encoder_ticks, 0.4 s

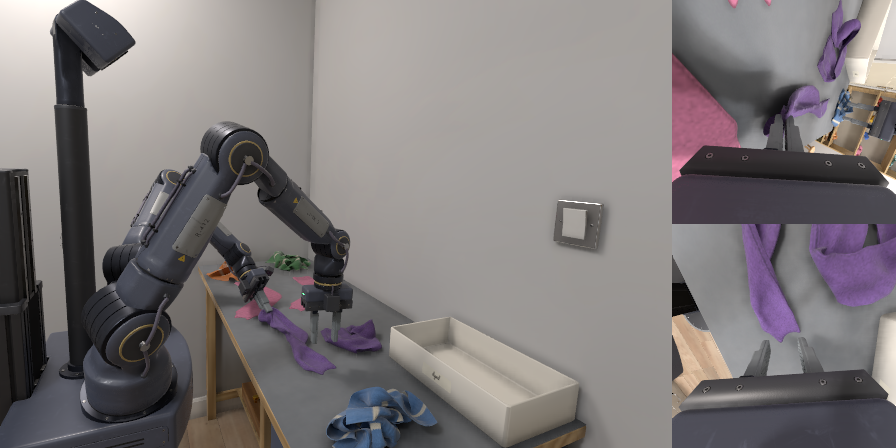R joints -22 33 -12 99 -15 55 -62, 460 -135 841, -3 1 -100, 99 -11 -3, 39. L joints 60 38 42 118 16 33 -23, 417 183 797, 24 -75 -62, 19 -58 79, 3. Torso joints 410. Base. Camera 94 -906 1231, 44 89 -14, 90 -44 4
1794,2426,1909,3175,1879,2670,1339,39,2728,2480,2531,3385,2235,2419,1787,3,410,0,0,2048

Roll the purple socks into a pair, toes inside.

1806,2466,1945,3169,1843,2640,1238,39,2729,2481,2531,3385,2235,2419,1787,0,410,0,0,2048
